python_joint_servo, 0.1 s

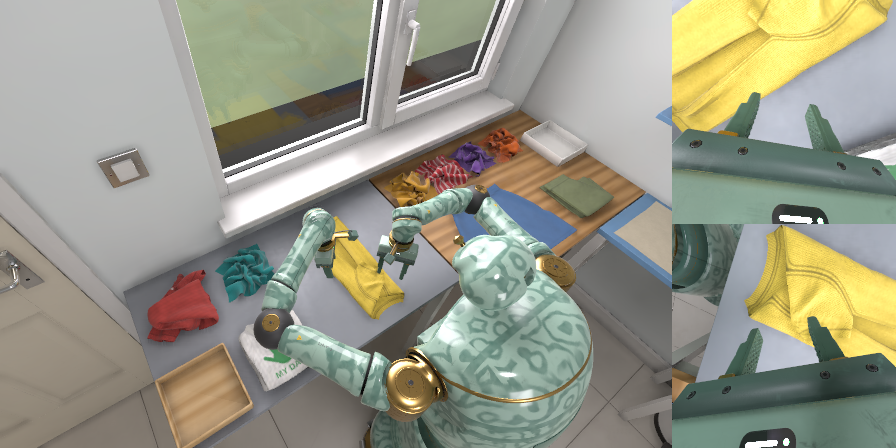R joints 103 18 -77 112 -122 114 106, 436 1 84, -13 16 -98, 77 64 0, 59. L joints 108 37 -81 96 138 -115 -32, 556 144 83, -12 -15 -98, -77 64 -1, 59. Torso joints 137. Base. Camera 90 499 1049, 48 -38 -79, -56 -83 5
right.servo_j([1.803, 0.323, -1.338, 1.948, -2.134, 1.992, 1.851])
right.gripper.move(0.059)
left.servo_j([1.882, 0.640, -1.416, 1.671, 2.402, -2.007, -0.554])
left.gripper.move(0.059)
torso.move(0.137)
base.move(0.000, 0.000, 0.000)

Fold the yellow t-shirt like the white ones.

right.servo_j([1.772, 0.343, -1.309, 1.997, -2.163, 1.996, 2.002])
left.servo_j([1.892, 0.702, -1.435, 1.798, 2.384, -1.927, -0.386])
